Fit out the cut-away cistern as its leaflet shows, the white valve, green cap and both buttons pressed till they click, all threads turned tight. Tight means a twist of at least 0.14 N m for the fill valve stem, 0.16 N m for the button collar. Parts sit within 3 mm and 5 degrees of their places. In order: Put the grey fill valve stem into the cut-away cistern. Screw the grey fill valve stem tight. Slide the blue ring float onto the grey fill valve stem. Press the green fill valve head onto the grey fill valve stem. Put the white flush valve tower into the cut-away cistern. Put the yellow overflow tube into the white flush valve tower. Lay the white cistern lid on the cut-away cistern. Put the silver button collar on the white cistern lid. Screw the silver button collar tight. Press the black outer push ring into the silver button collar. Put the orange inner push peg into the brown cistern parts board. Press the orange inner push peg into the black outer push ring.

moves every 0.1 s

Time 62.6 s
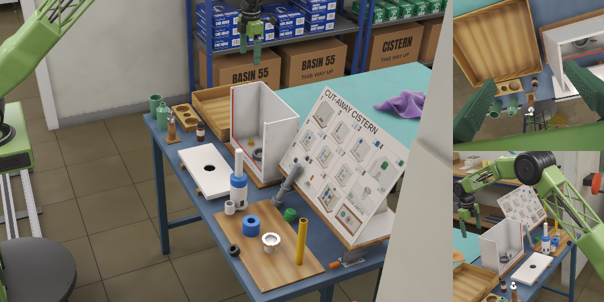C534 R522704704500600500539500408104e418601674

hold
B500499496
B500496485
B500492470
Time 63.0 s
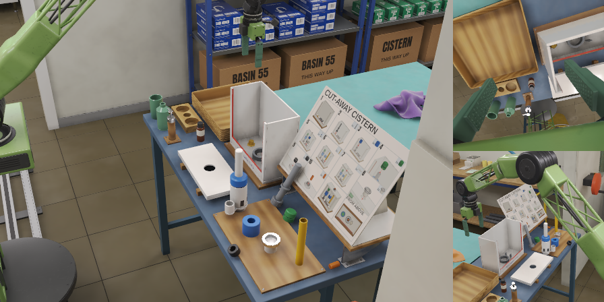C534 R524704696500600500537500407104e419601671

B500488455
B501485444
B502484436
B502482431
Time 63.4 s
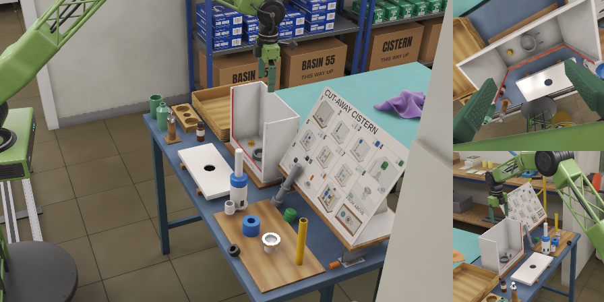C534 R535705646500600500519500402104e426601643

B503482430
B505483432
B505484437
B504486445
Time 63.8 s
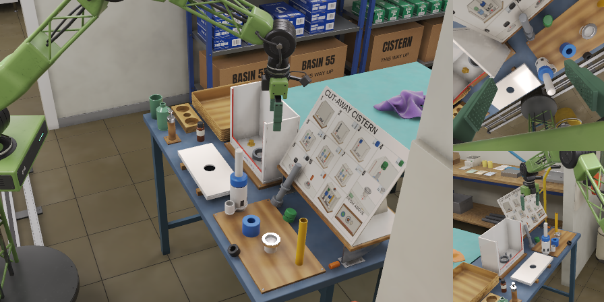C534 R537705589500600500499500400104e429601606

B504490456
B504494470
B502497485
hold
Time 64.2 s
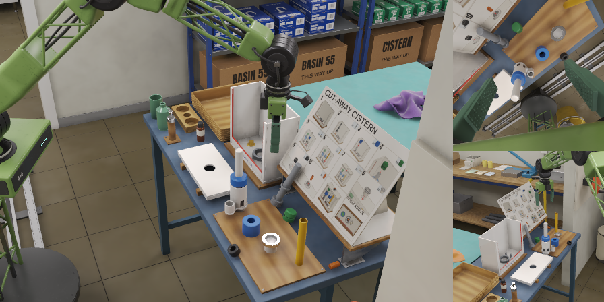C534 R535705567500600500491500400104e429601589

hold
hold
hold
R501500501
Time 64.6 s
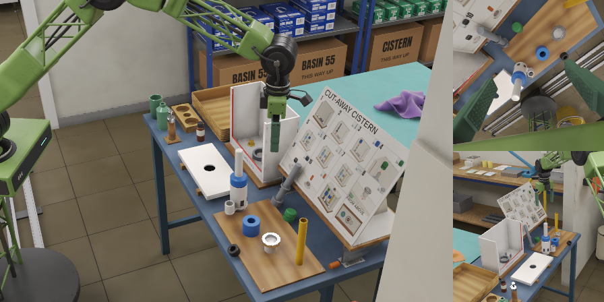C534 R535704568500600500492500400104e429601590

R506499507
R513500513500498501460
R519509521501493503460
R523520526501489505460
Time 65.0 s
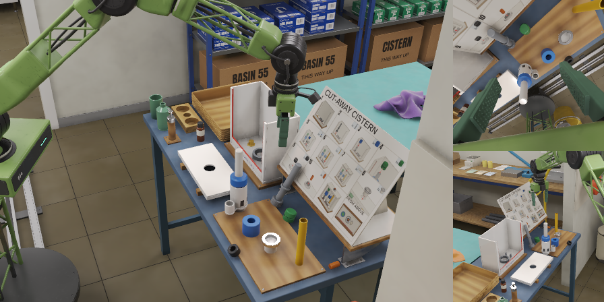C534 R541707575497600501499501400083e434605592

R525527528501486507460
R525530528502485508471
R524533527503484508500
R522535525503484507500
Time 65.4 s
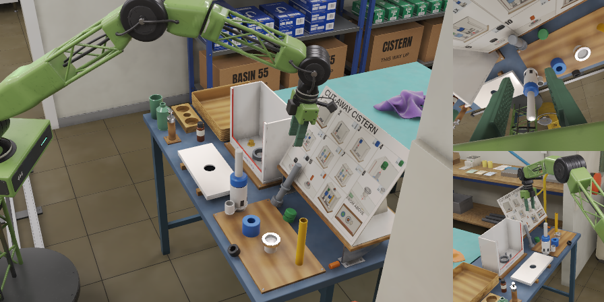C534 R552720586485599502522505403047e449624598

R519537522503487506500
R515537518503490505500
R509531511502494503500
R504523505
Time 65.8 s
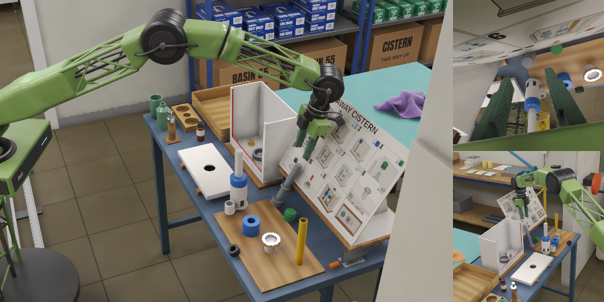C534 R558734593478598503533510406047e460642601

R501512502
hold
hold
hold
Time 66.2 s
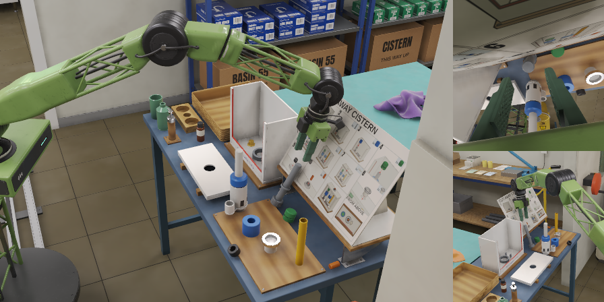C534 R558737593478598503534510406047e461643601

hold
R500500500
hold
R500500501
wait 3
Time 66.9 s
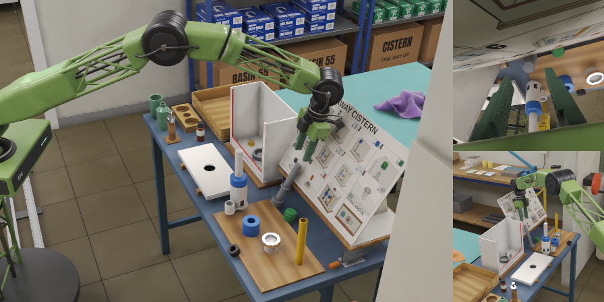C534 R558737593478598503534510406047e461643601

R498509499
R496519499
R495525500
R495524501
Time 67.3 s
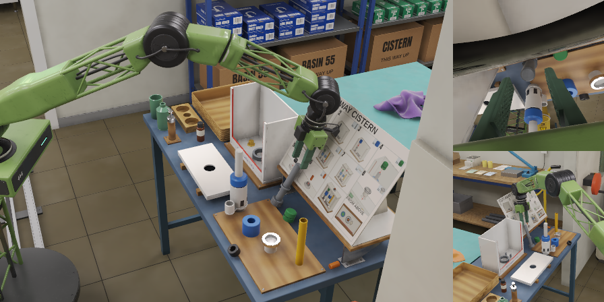C534 R556745593478598503533511406047e462644601

R495521500
R496516500
R498509500
hold
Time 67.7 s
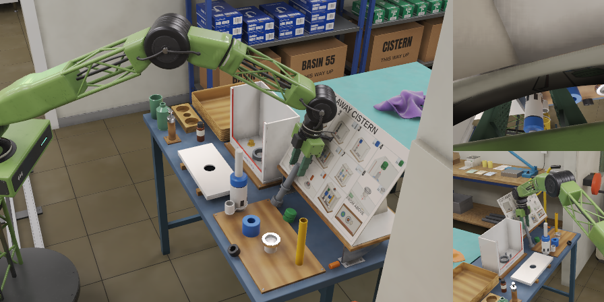C534 R555751593478598503534510406047e462645601

hold
R500500500500500500460
R500500500500500500460
R500500500500500500460
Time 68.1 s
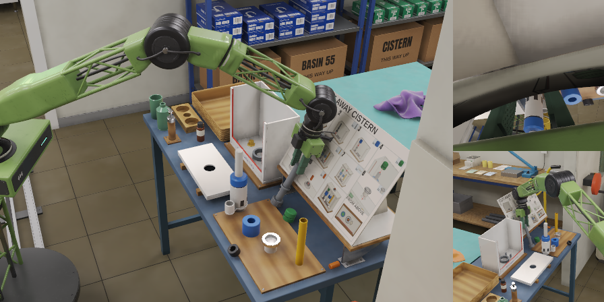C534 R555751593478598503534510406026e462645601

R500500500500500500467
hold
hold
hold
hold
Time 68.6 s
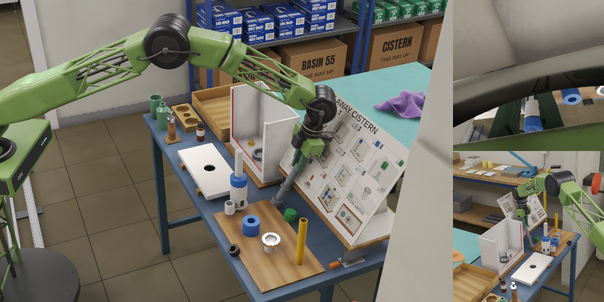C534 R555751593478598503534510406021e462645601

R499487500
R495473501500499500500
R482465505502495498500
R468465511504491497500
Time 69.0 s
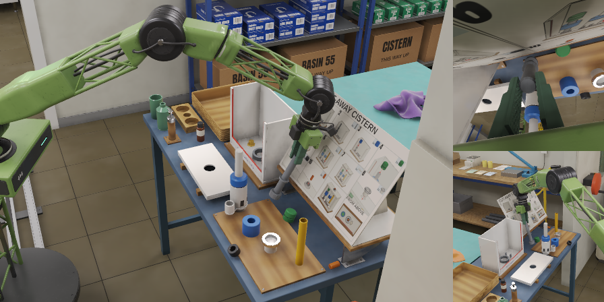C534 R553744594479598503535511407021e458637602

R458468516504489496500
R454475521505487496500
R452481527506485495500
R452484533506484495500
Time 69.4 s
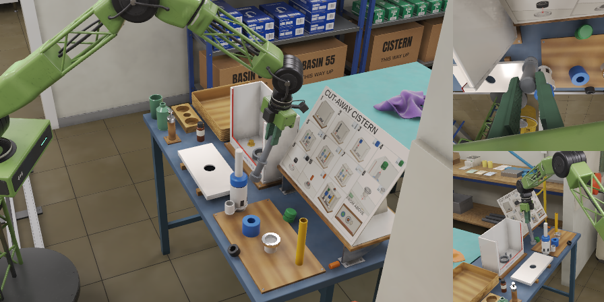C534 R532731604486599507555514418021e441611606

R455487541505484495500
R461491548505484494500
R469493553505485494500
R477495558504485494500
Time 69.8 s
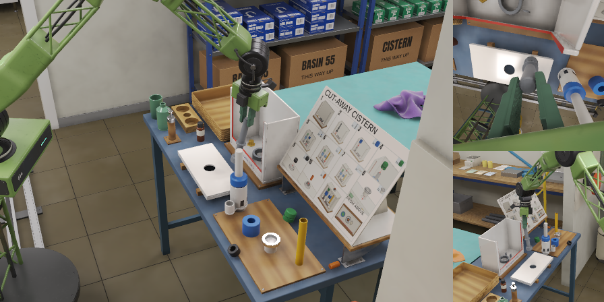C534 R515726625494599512575513435021e426595616

R488499562504484493500
R497501563504484493500
R508505562504484493500
R515508562503484493500
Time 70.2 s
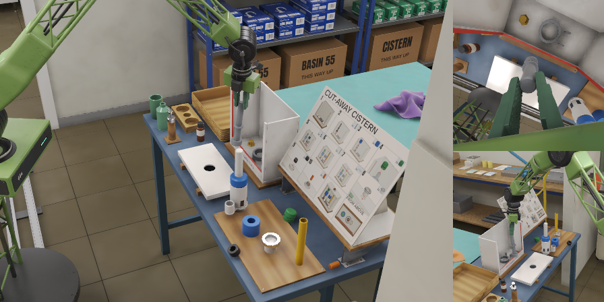C534 R514727653501599516589507455021e423594630

R519510555503487493500
R521513546502490494500
R518515532502494497500
R512517519501498499500
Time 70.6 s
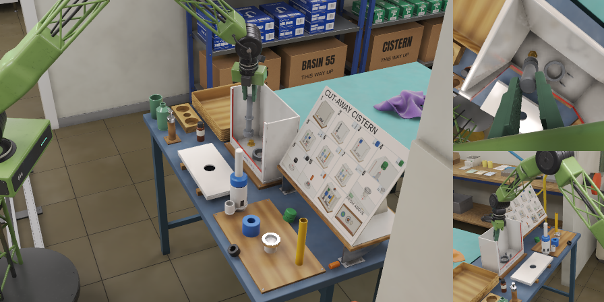C534 R522732672506598519595500470021e429601641

R507510507
R502504502
hold
hold
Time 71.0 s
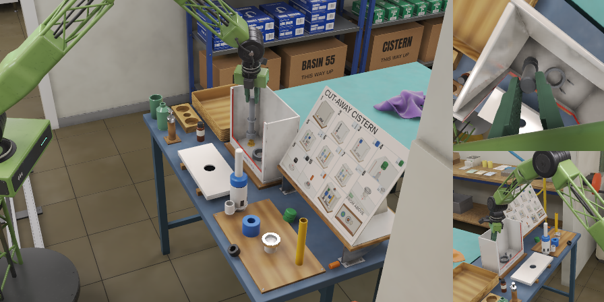C534 R524735675506598520596500470021e431603642

hold
R500501500
R500503499
R500505499
R500505499501500499500
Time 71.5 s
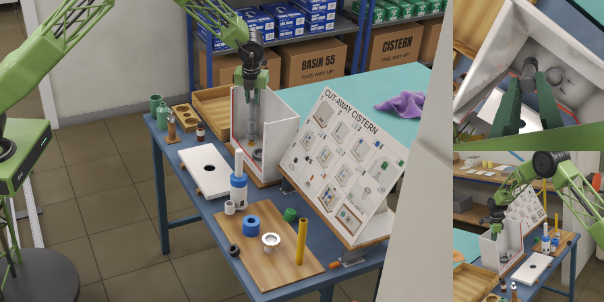C534 R524737675506598520596500470021e431604642

R500505499
R500505499
R501505499
R500505500
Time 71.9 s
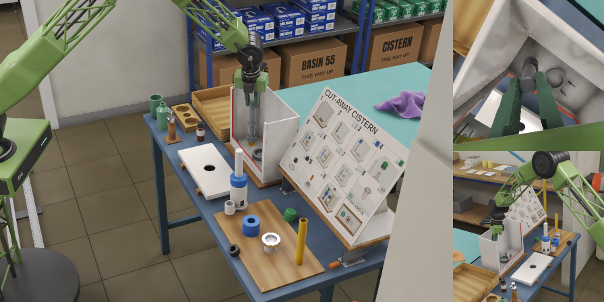C534 R524739674507598520596500470021e432604642

R500504500
R500505500
R500505500
R500505500
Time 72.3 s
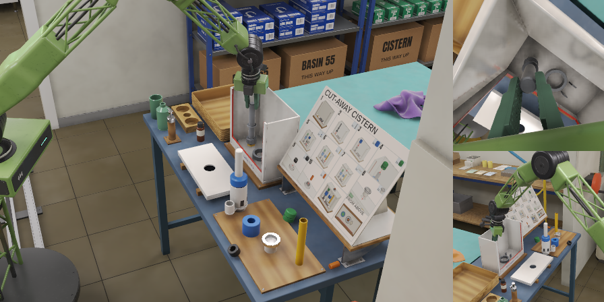C534 R524741674507598520596499470021e433605642

R500504500
R500500500
hold
hold
hold
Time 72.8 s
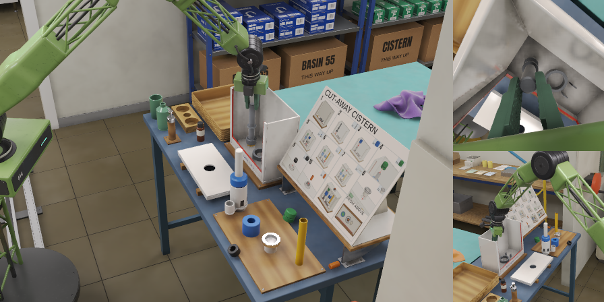C534 R524742674507598520596500470021e433606642

hold
hold
R500500500500500500513
hold
hold
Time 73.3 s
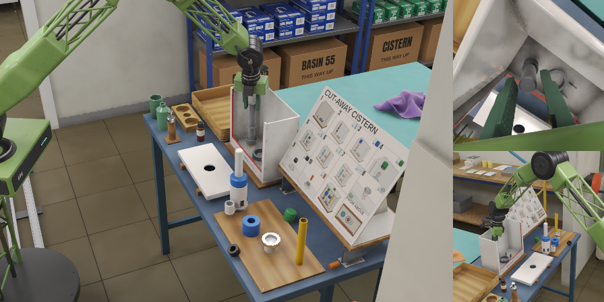C534 R524742674507598520596500470034e433606642

hold
R500500500499500500500
R499498500495500502500
R499497500490500503500
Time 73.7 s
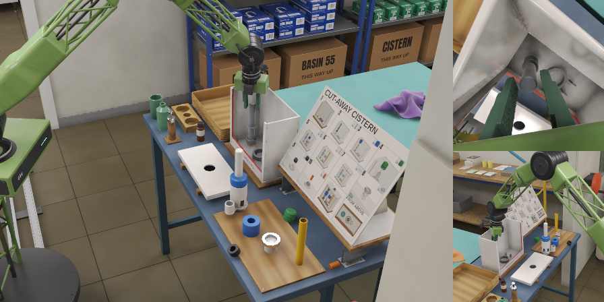C534 R524741674505599515596500470034e433606643

R500500499487500504500
R500503499487500504500
R501503499491500502500
hold
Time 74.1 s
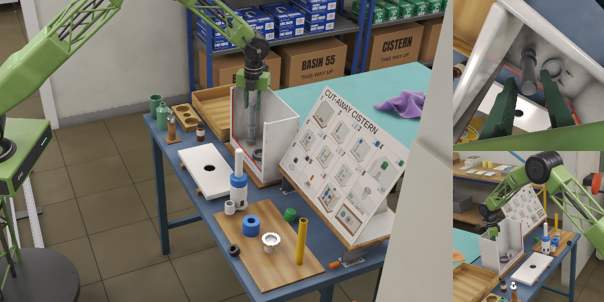C534 R524742674500600500596500471034e434609649

hold
R500500500500500500466
R499500500
hold
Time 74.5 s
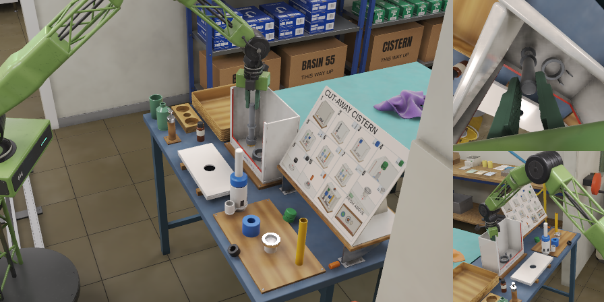C534 R524742674501600500596500471021e434609650

hold
hold
hold
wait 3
R500501500500503500500
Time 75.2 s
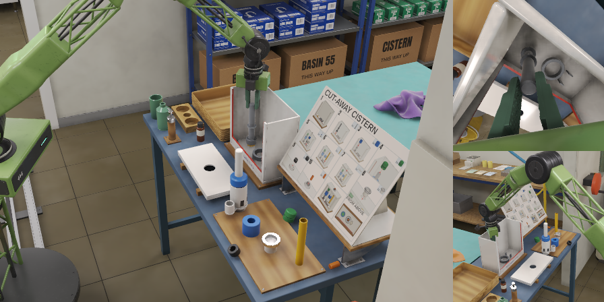C534 R524742674501600500596500471021e434609650

R500501500500517501500
R500501500500532500500
R499501500500539500500
R500501500500541501500
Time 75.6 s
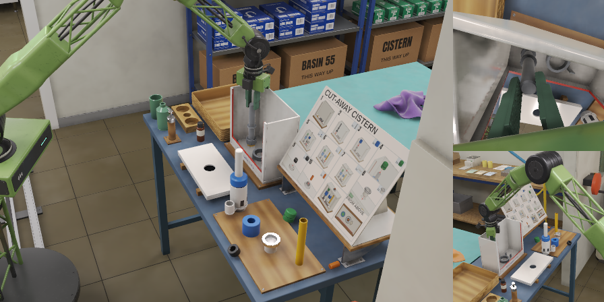C534 R524742674500600500576500435021e434609650

R499501500500541500500
R499501500500541500500
R499501500500540501500
R499501500500540500500
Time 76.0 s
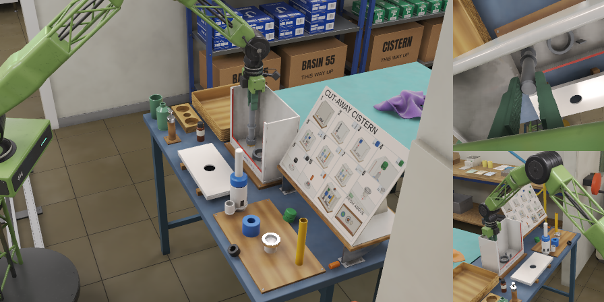C534 R524742674500600500523500403021e434609650

R499501500500541500500
R499501500500541500500
R499501500501540500500
R499501501501540500500
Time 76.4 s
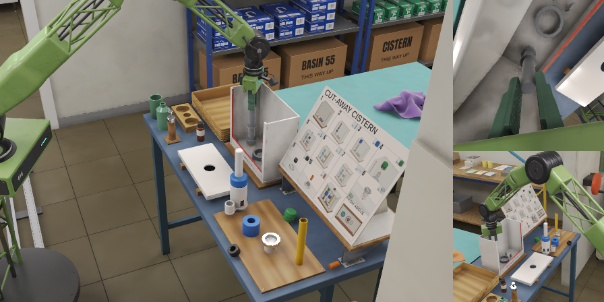C534 R524742673500600500462500407021e434609649

R499501501500540500500
R499501501501541500500
R499500501501541500500
R500500501500540500500
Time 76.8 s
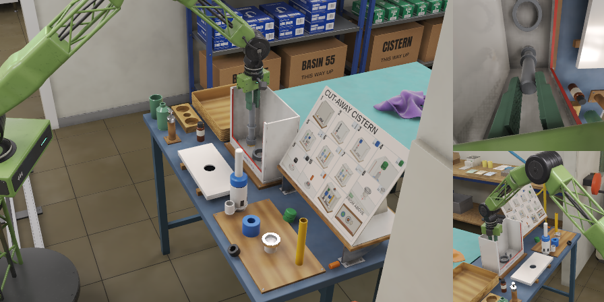C534 R524742673500600500415500447021e435609649

R500500501500540500500
R500500501500541500500
R500500501500541500500
R500500501500540500500
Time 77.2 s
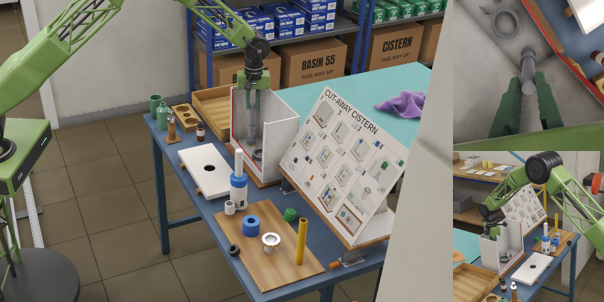C534 R524742673500600500400500499021e435609649

R500500501500540499500
R500500501500540499500
R500500501500540500500
R500500501500541500500
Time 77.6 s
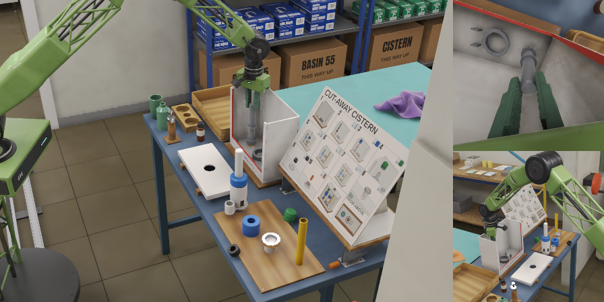C534 R524742673500600500422500563021e435609649

R500500501500540499500
R501500501500528500500
R501500501500512500500
hold
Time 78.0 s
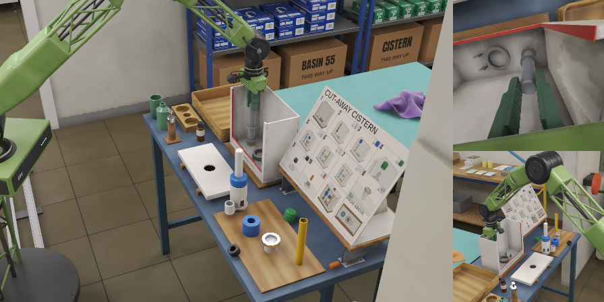C534 R524742674500600500455500589021e435609649

hold
R500500500500500500500
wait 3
R500500500500500500510
hold
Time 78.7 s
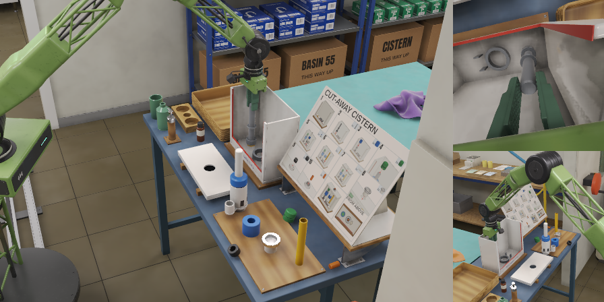C534 R524742674500600500455500589027e435609649

hold
hold
R500500500500497500500
R500500501500483500500
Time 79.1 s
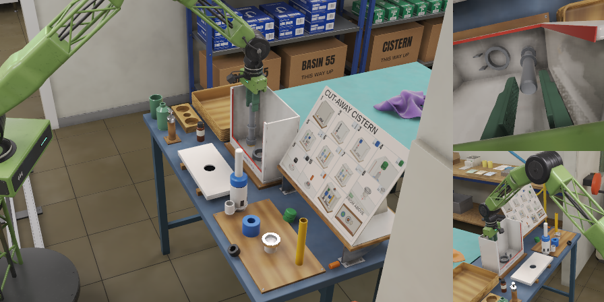C534 R524742673500600500454500589031e435609649

R501500501500469500500
R501500500500463500500
R500500500500461500500
R499499500500460500500
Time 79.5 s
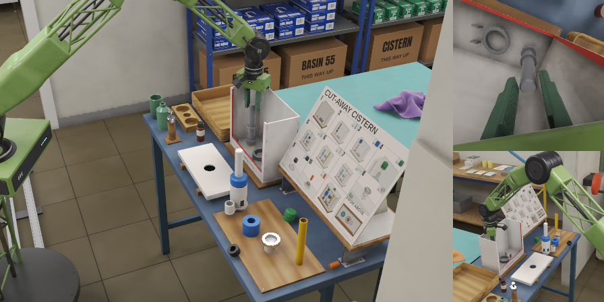C534 R524742674500600500411500546031e435609650

R500500500500460500500
R500500500500461500500
R500500500500461500500
R500500500500461500500
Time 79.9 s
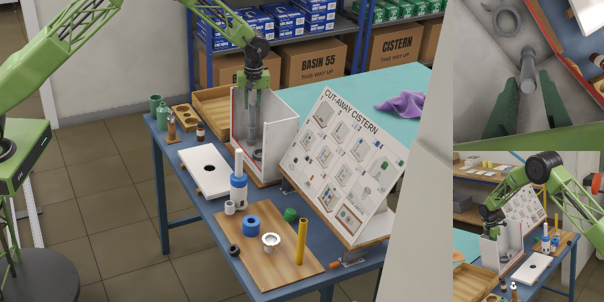C534 R524742674500600500401500487031e434609650

R500500500500461500500
R500500500500461500500
R500500500500461500500
R500500500500461500500
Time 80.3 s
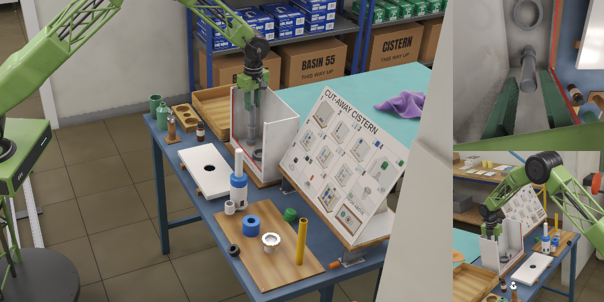C534 R524742674500600500421500439031e434609650

R500500500500461500500
R500500500500460500500
R500500500500460500500
R500500500500461501500
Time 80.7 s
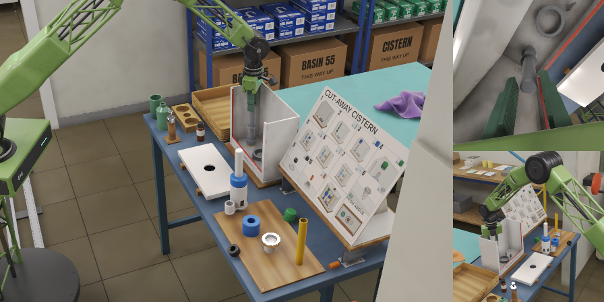C534 R524742674500600500478500403031e434609650

R500500500500461501500
R501501500500461500500
R500500500500461500500
R500499500500461500500
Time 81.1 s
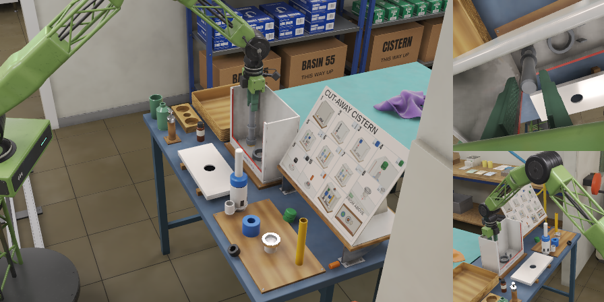C534 R524742674500600500537500407031e435609650

R500500500500461500500
R500500500500461500500
R500500500500461500500
R500500500500460500500
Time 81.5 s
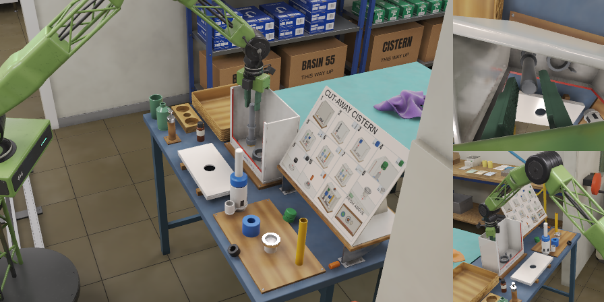C534 R524742674500600500579500438031e435609650

R500500500500460500500
R500500500500461500500
R500500500500461500500
R500500500500461500500
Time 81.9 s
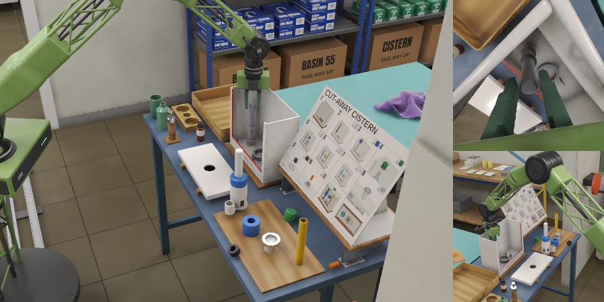C534 R524742674500600500600500502031e435609650

R500500500500461500500
R500500500500461500500
R500500500500461500500
R500500500500461500500
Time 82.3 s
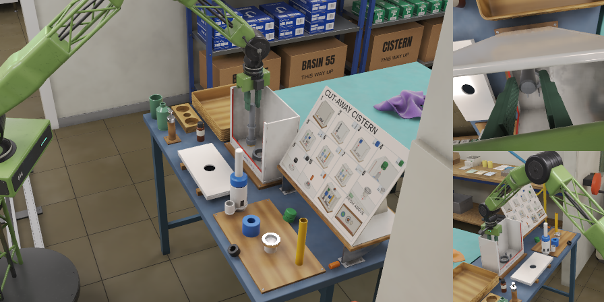C534 R524742674500600500581500558031e435609650

R500500500500461500500
R500500500500468500500
R500500500500484500500
R500500500500496500500
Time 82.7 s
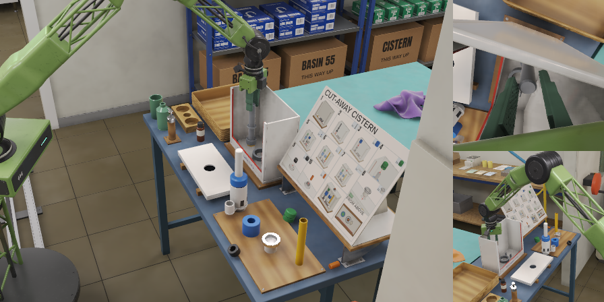C534 R524742674500600500554500584031e435609650

hold
R500500500500500500469
hold
hold
hold
